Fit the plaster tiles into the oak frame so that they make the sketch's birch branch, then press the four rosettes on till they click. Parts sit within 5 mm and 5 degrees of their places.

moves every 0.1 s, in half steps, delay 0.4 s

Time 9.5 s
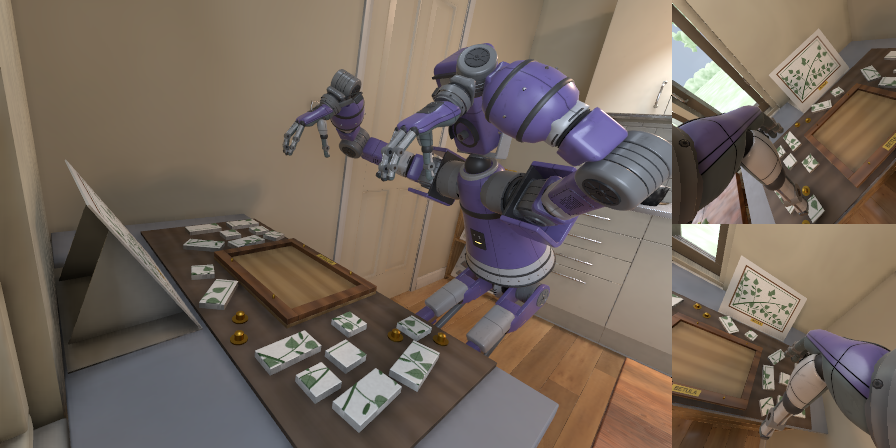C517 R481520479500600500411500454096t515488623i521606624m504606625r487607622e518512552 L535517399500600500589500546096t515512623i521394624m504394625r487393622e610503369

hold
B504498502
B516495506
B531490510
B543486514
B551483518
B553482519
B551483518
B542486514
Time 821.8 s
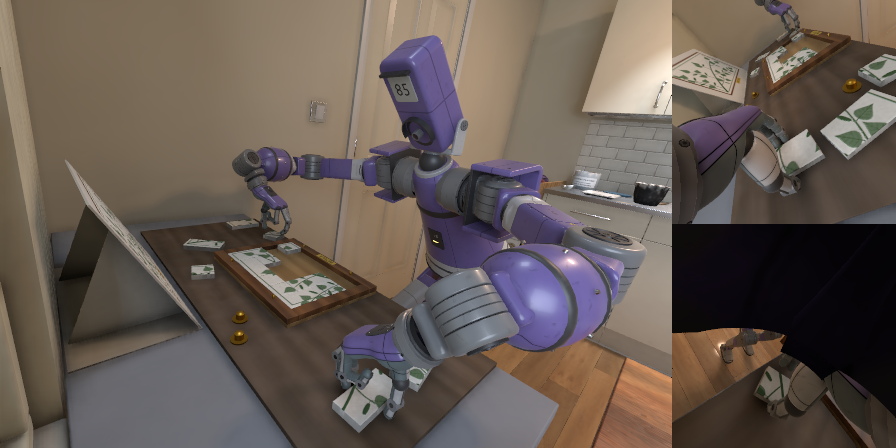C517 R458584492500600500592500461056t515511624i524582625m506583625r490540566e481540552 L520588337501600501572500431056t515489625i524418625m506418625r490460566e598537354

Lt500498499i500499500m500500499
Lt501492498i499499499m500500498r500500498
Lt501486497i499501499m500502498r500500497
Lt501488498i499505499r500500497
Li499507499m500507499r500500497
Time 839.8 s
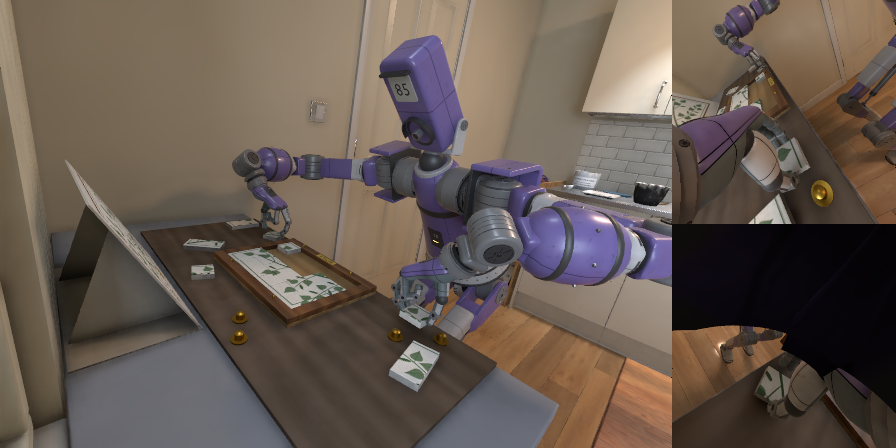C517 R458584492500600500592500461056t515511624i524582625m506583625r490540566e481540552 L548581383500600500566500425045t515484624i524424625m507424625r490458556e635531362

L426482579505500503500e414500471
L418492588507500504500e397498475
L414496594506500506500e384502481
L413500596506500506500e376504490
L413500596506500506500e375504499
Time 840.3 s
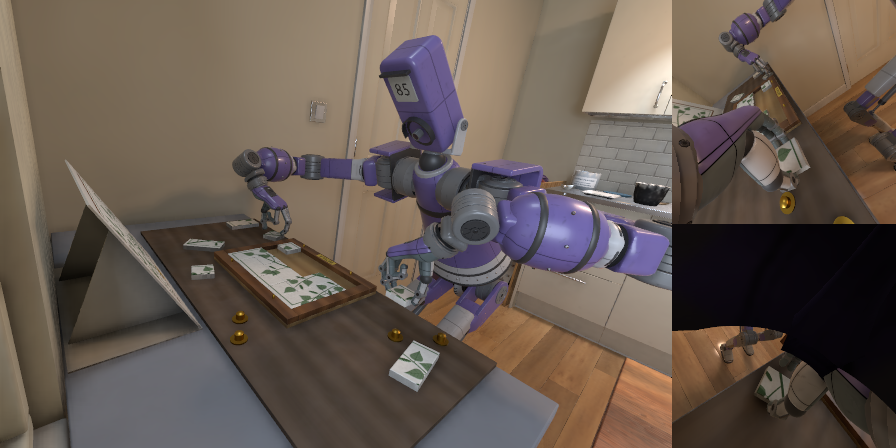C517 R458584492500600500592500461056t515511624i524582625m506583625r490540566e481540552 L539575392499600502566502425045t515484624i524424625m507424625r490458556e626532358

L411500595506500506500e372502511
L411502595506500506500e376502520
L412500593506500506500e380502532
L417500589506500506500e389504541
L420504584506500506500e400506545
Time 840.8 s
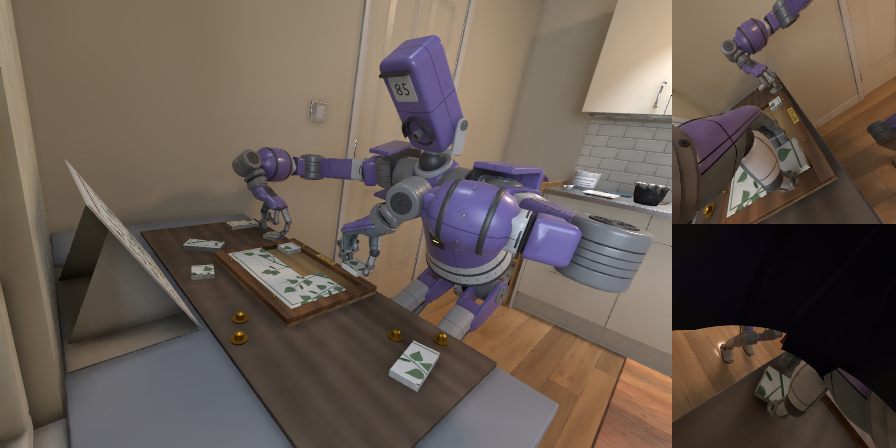C517 R458584492500600500592500461056t515511624i524582625m506583625r490540566e481540552 L516573417495600506566508425045t515484624i524424625m507424625r490458556e595532354

L429510574
L442516561504498505500
L457522546
L469524530502500504500
L480518516
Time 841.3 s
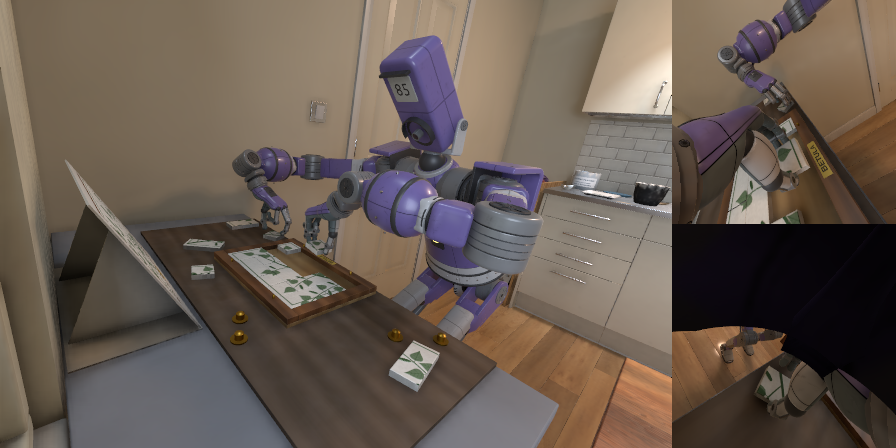C517 R458584492500600500592500461056t515511624i524582625m506583625r490540566e481540552 L494574442492599511565514425045t515484624i524424625m507424625r490458556e563532363

L490514508
L496514502
L500518500
L501520498
L501520498
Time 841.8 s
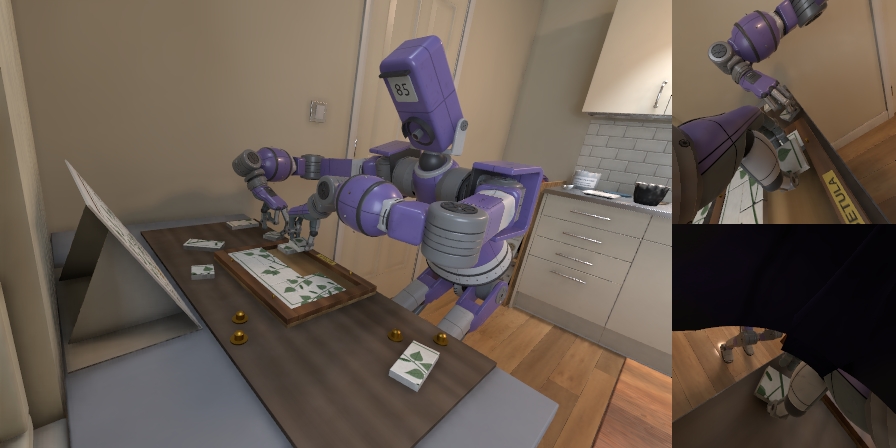C517 R458584492500600500592500461056t515511624i524582625m506583625r490540566e481540552 L483578453489599513565517426045t515484624i524424625m507424625r490458556e551536371

L500518500
L500514500
L500508500e500498500
hold
hold
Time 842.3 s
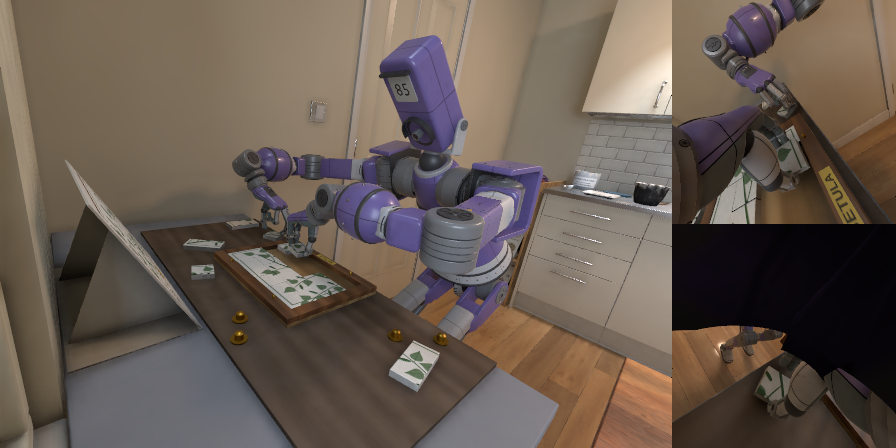C517 R458584492500600500592500461056t515511624i524582625m506583625r490540566e481540552 L483584453489598513565517426045t515484624i524424625m507424625r490458556e551540371

hold
hold
L500500504
L499502509500498500500
hold
L500502504t501490499i500504500m500504499r500499500
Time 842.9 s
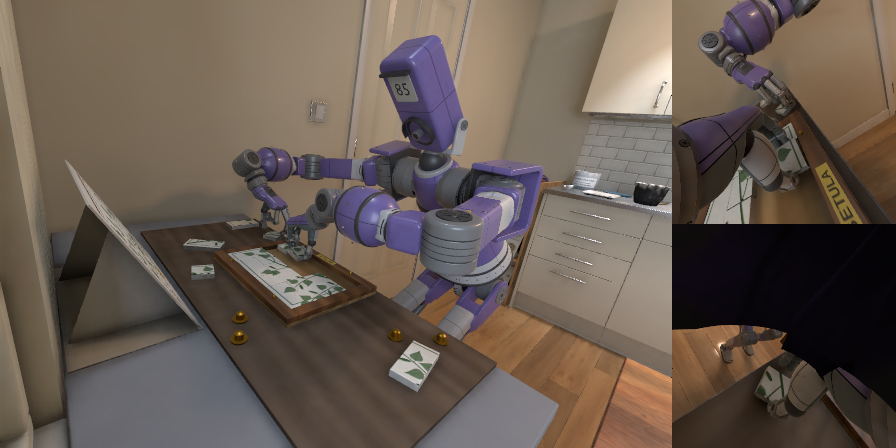C517 R458584492500600500592500460056t515511624i524582625m506583625r490540566e481540552 L483585453489598514565518426045t515484624i524424625m507424625r490458556e551540371

Lt500496500i500501500m500501500
Lt499500500i500499500m500499500r500501500
Lt500501500i500498500m500498500r500501500
Lt500501500i500497500m500497501
Lt500501500i500496500m500496501
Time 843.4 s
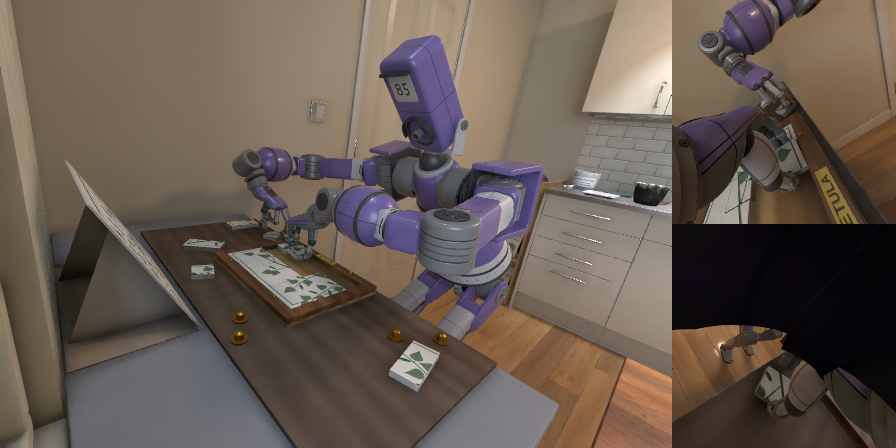C517 R458584492500600500592500461056t515511624i524582625m506583625r490540566e481540552 L482585454489598514565518426045t515485624i524425625m506425625r490457556e550540372

Lt500501500m500495501
Lm501494501
L499502502m501493501
L498502503m501492501
L496500507m501491501
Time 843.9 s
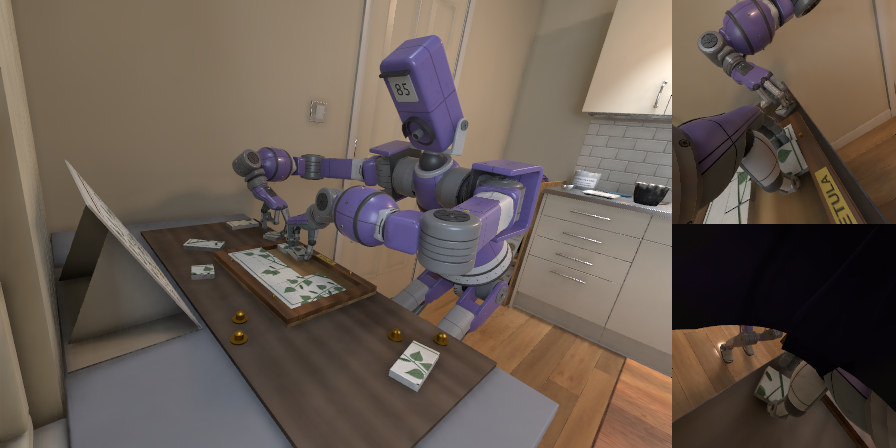C517 R458584492500600500592500461056t515511624i524582625m506583625r490540566e481540552 L482585455489598514565518426050t514488625i524421625m506425625r490458556e550540372

L497498505m501490502
L500490500
L501476498m500502500
L500464496m499504499r500501503
L505460484t501499500r500501505
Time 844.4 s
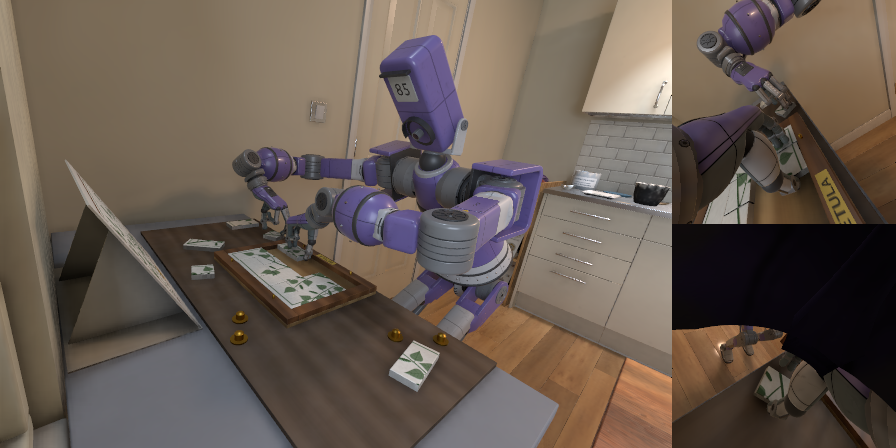C517 R458584492500600500592500460056t515511624i524582625m506583625r490540566e481540552 L482585455489598514565518426054t514488625i524420625m507417625r490458556e550540373

L511462464499498497500r500500507
L518470438496494495500m500501500r500501506e539474468
L525478416496492495500r500501505e556478460
L533488393494490494500e575486453
L537494379494488491500i500499500e583492456
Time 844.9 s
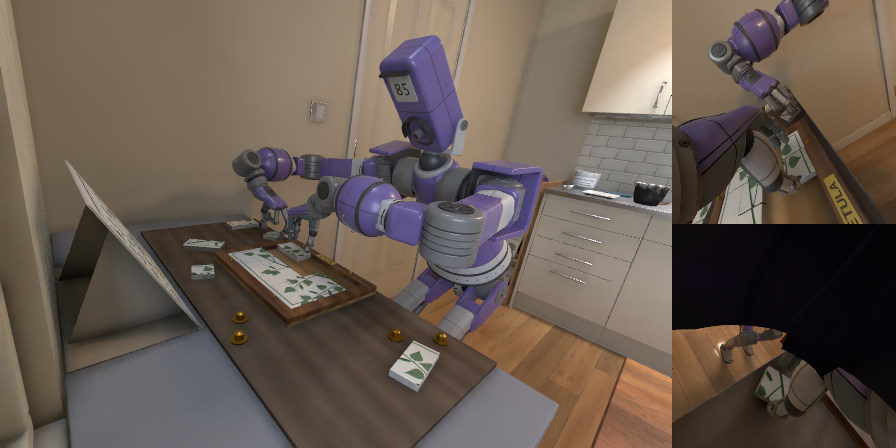C517 R458584492500600500592500460056t515511624i524582625m506583625r490540566e481540552 L483577453489598513566517426053t515488625i524420625m506419625r490459560e550536372

L538494373494488491500e587492461
L540488371493490493500e587490468
L538482377493490493500e576490477
L534480384493490493500e565488484
L530484398493490493500e554490489
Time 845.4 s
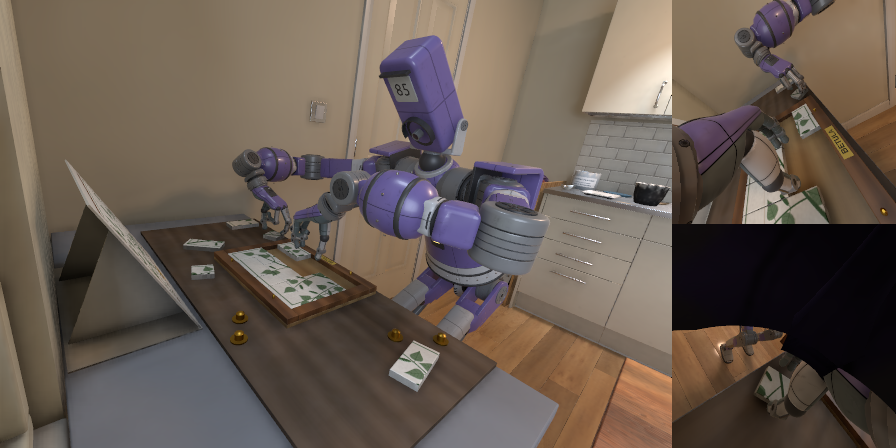C517 R458584492500600500592500460056t515511624i524582625m506583625r490540566e481540552 L491573426493599508573510432053t515487625i524420625m506419625r490460566e567532361

L524484414494492494500e543494492
L518488438496494495500e527494496
R500500500 L514494456
L506494475498498499500
L503498488498498499500
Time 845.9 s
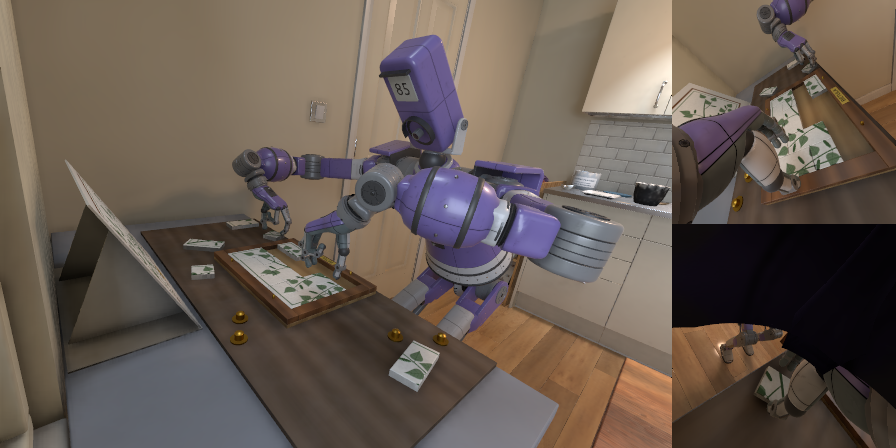C517 R458584492500600500592500460056t515511624i524582625m506583625r490540566e481540552 L501569395498600502579503439053t515487625i524419625m506419625r490460566e587529355

L500500496
hold
hold
hold
hold
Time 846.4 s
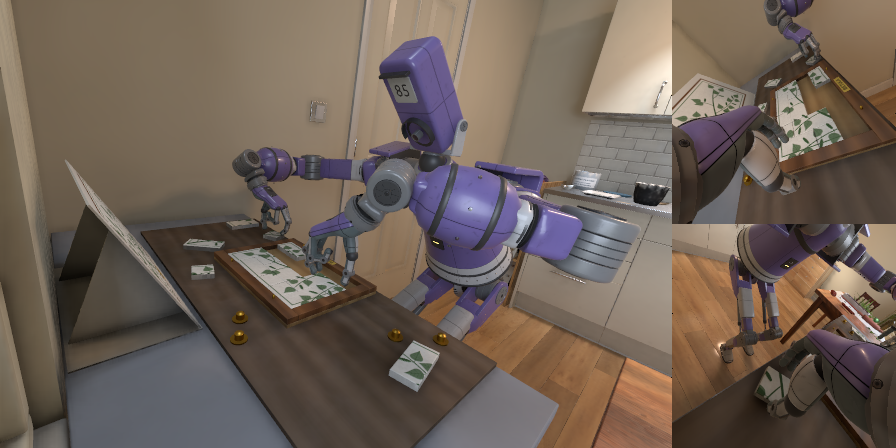C517 R458584492500600500592500460056t515511624i524582625m506583625r490540566e481540552 L503567387500600500581500441053t515487625i524419625m506419625r490460566e592529354

R500508500
R499516502
R499518502
R500516500
R500512500
R500506500
R500502500
Rt500503500i500497500m500498500
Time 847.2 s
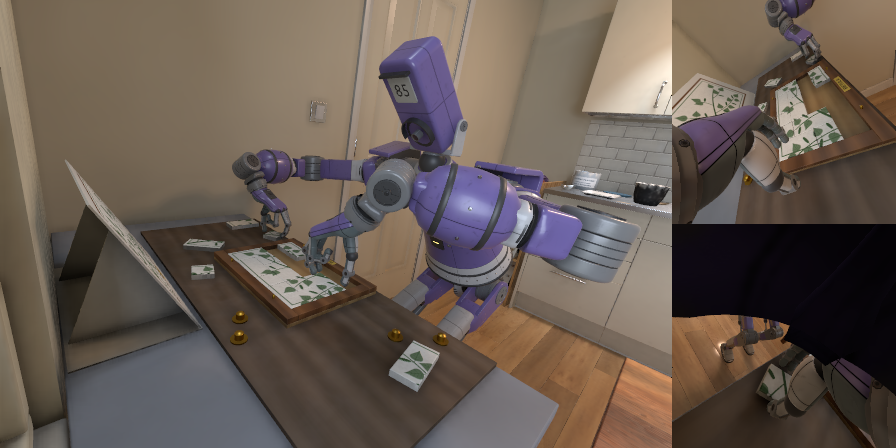C517 R458587492500600500592500460056t515511624i524582625m506583625r490540566e481541552 L503567387500600500581500441053t515487625i524419625m506419625r490460566e592529354

Rt500509500i500492500m500492500
Rt500512500i500488500m500488500
Rt500511500i500488500m500489500
Rt500502500i499500500m500501500
Rt501508499i499500499m500500499r500500499
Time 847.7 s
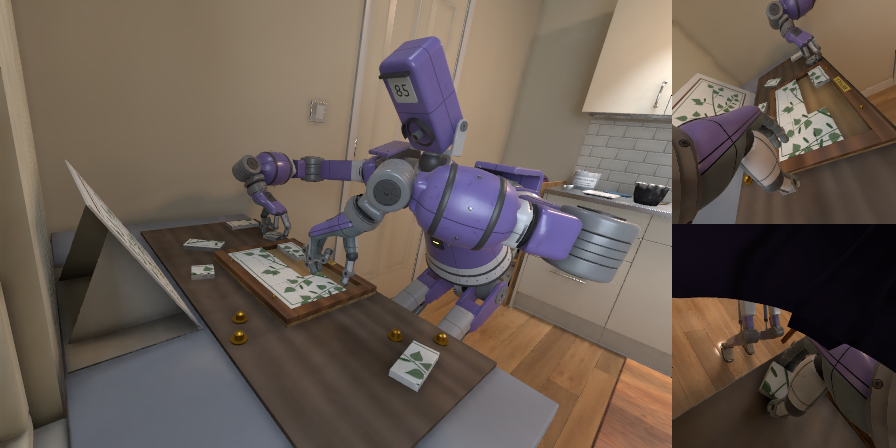C517 R458588492500600500592500461053t515513624i524580625m506581625r490540566e481541552 L503567387500600500581500441053t515487625i524419625m506419625r490460566e592529354

Rt501513498i499498499m500498499r500500497
Ri500495499m500496499
Rt501512498i500492499m500493498r500500497
R500494500r500500497
R500486500
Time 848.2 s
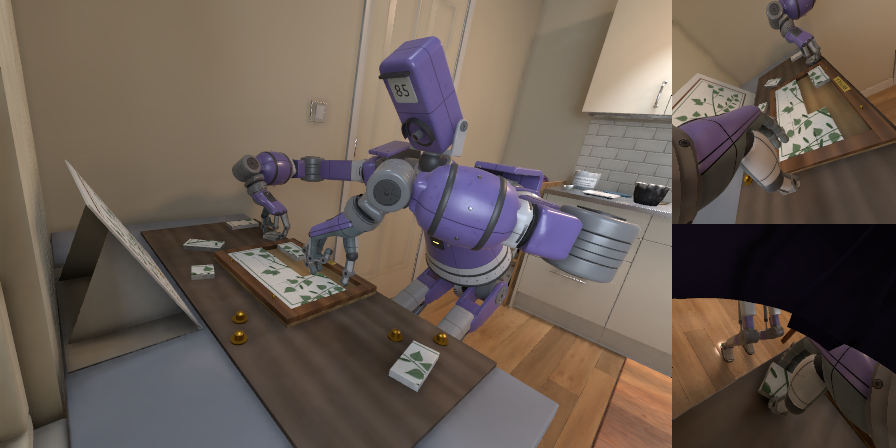C517 R458588492500600500592500460046t515516625i523577625m506577625r490540565e481541552 L503567387500600500581500441053t515487625i524419625m506419625r490460566e592529354

R500476500r500500497
R500472500
R500474500t501513498r500501497
R500482500
R500490500
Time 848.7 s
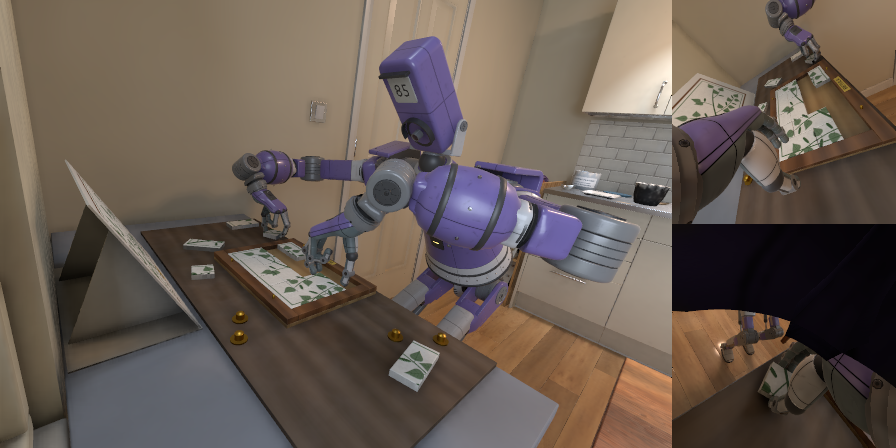C517 R458586492500600500592500460045t515517625i524576625m507577625r490540560e481541552 L503567387500600500581500441053t515487625i524419625m506419625r490460566e592529354

Rr500501499
hold
hold
Rr500501499
hold
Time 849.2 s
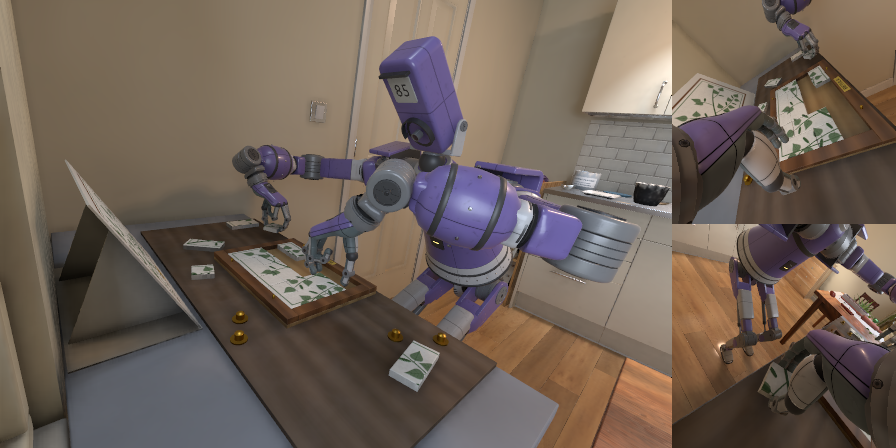C517 R458581492500600500592500460045t515517625i524576625m507577625r490542557e481540552 L503567387500600500581500441053t515487625i524419625m506419625r490460566e592529354

hold
R507482485498504499500
R517464466497508498500
R529460443497512498500e491488485
R538470422496516495500e487492475
R547482400495520492500e484502466
R556494386494524491500e480508457
R557498385494524491500
R558498383494524491500
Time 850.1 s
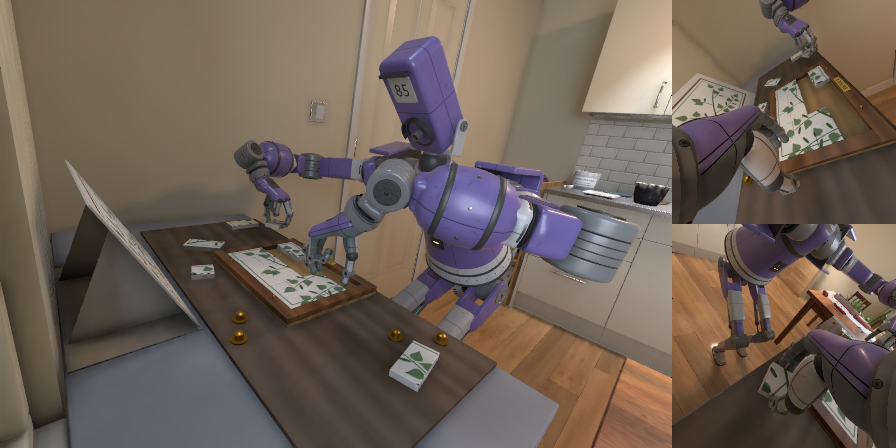C517 R461576485501600499590498456045t515517625i524576625m507577625r490543556e480539550 L503567387500600500581500441053t515487625i524419625m506419625r490460566e592529354

R557502385494524491500
R552504393494524491500e487512446
R545510408495520492500e489510450
R538514422494516494500e493514455
R528520442496512495500e497516467
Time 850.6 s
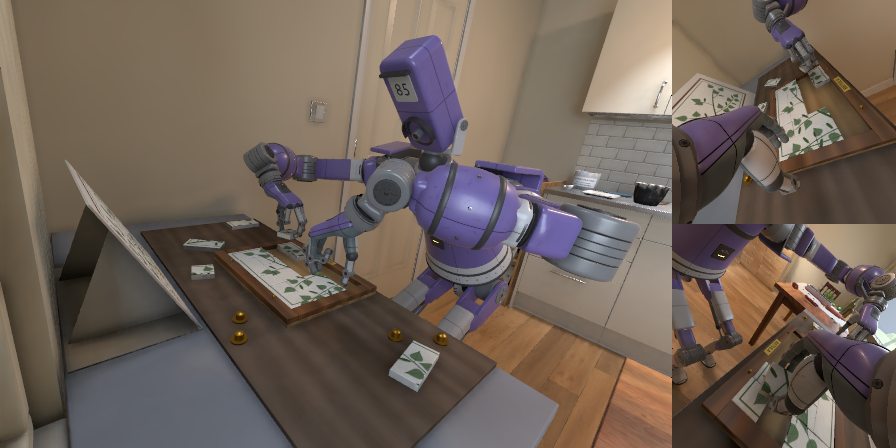C517 R476573455508600494578490438045t515517625i524576625m507577625r490543556e475541538 L503567387500600500581500441053t515487625i524419625m506419625r490460566e592528354

R519522462498510496500e498512480
R511520479
R506512487
R500514496
R500518500
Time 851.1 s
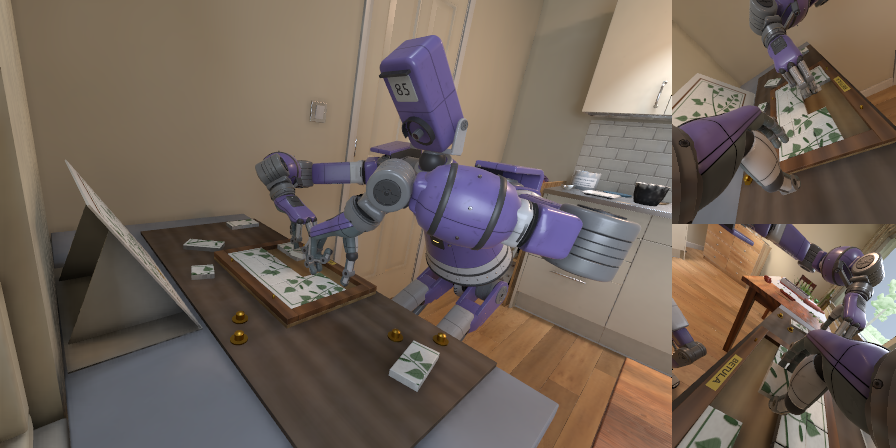C517 R487576432513599489566483427045t515517625i524576625m507577625r490543556e472544525 L503567387500600500581500441053t515487625i524419625m506419625r490460566e592528354

R500522500
R500520500
R500518500
R500514500
hold
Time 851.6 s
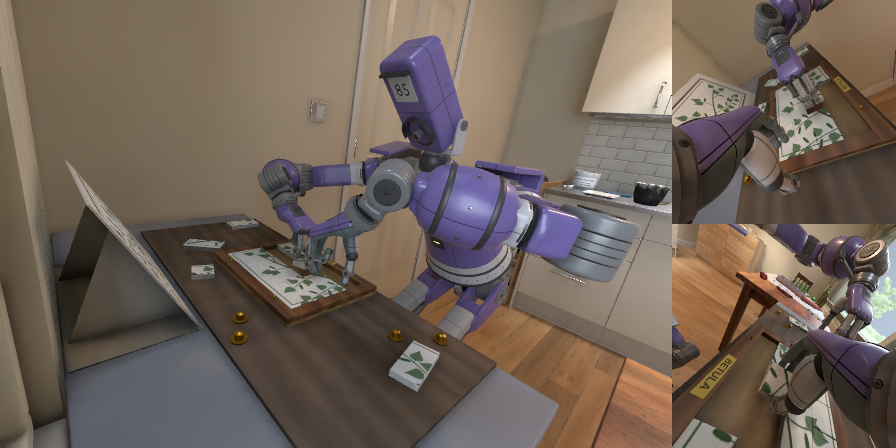C517 R489581429513598488564482425045t515517625i524576625m507577625r490543556e472546523 L503567387500600500581500441053t515487625i524419625m506419625r490460566e592529354

hold
hold
hold
Rt502513498i499493499m499494499
hold
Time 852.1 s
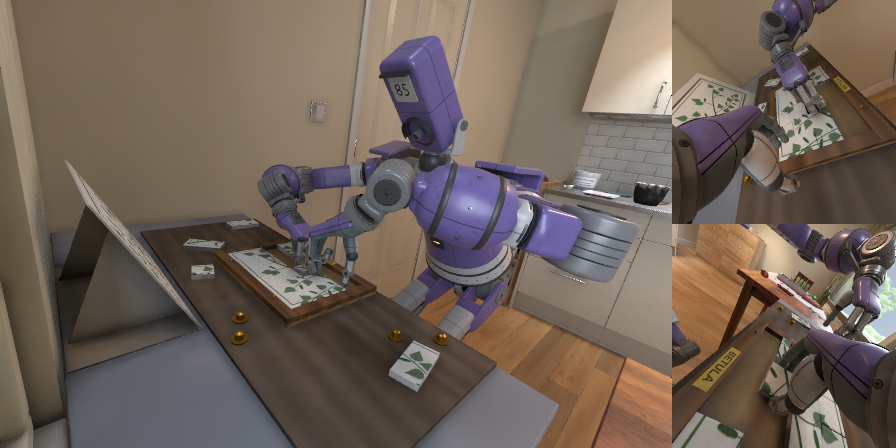C517 R489585429513598488564482425045t515517625i524576625m507577625r490543556e473548523 L503567387500600500581500441053t515487625i524419625m506419625r490460566e592529354

hold
R497502498498502499500
R496502495
R496502495
Rt501510498i499495499m500496499
R499500497t500503500i500498500m500499500
Rt500499500i500501500m500501500
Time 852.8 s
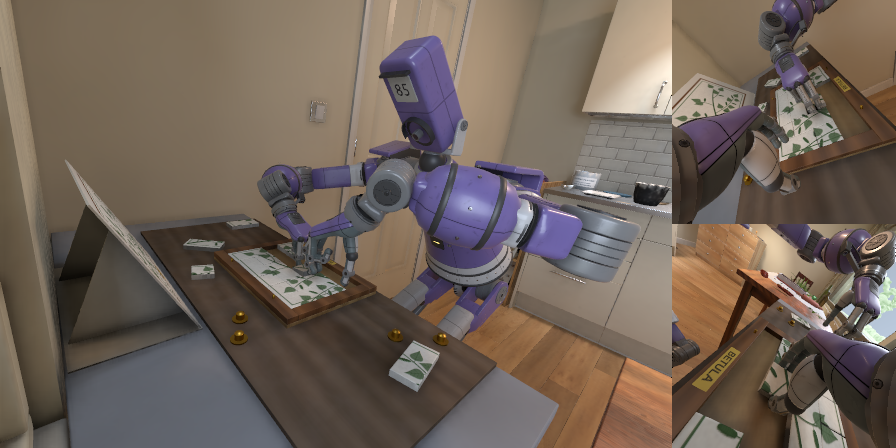C517 R489585429513598488564482425045t516517625i524576625m506576625r490543556e473549523 L503567387500600500581500441053t515487625i524419625m506419625r490460566e592529354

Rt500499500i500502500m500502500
Rt500499500i500502500m500503500
Rt500499500i500503500m500504500
Rt500498500m500504500
Rr500500501
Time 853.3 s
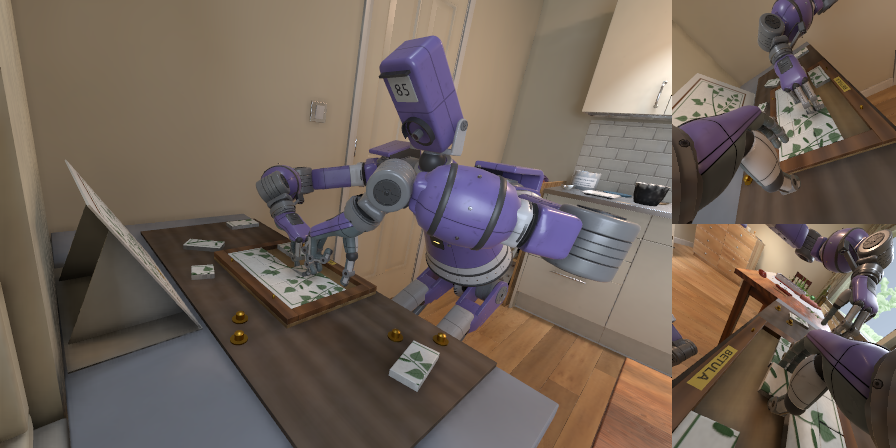C517 R488585428514598487563481425047t516515625i524577625m506576625r490543556e473549523 L503567387500600500581500441053t515487625i524419625m506419625r490460566e592529354

Rr500499505
R504502498t499500500r500497506
R506500494m500500501r500498506
R503496495r500499504
R500490500
